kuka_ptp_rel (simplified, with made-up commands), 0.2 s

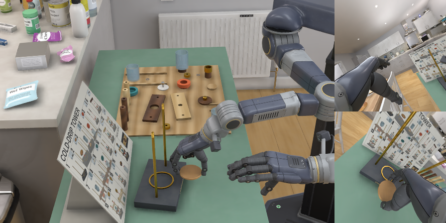R joints -44 78 92 90 -96 -55 30, 524 -323 75, 0 0 -100, 33 -94 0, 64, tips 15 4 124, 24 83 125, 7 84 125, -10 42 57, -22 41 52. L joints 6 73 -39 43 102 -48 -51, 712 -65 289, 26 -68 -69, -43 56 -71, 96, tips 15 12 123, 21 -106 124, 4 -106 125, -13 -107 122, -28 -104 102. Torso joints 516. Base. Camera 1501 203 1013, -72 -44 -54, -50 86 -3

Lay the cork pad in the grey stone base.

R: PTP_REL {A1 6.53, A2 -0.11, A3 -0.05, A4 -5.27, A5 0.87, A6 1.55, A7 -2.02}
R: GRIP(49.1)
L: PTP_REL {A1 0.10, A2 -0.10, A3 -0.02, A4 0.21, A5 -0.03, A6 0.02, A7 0.07}
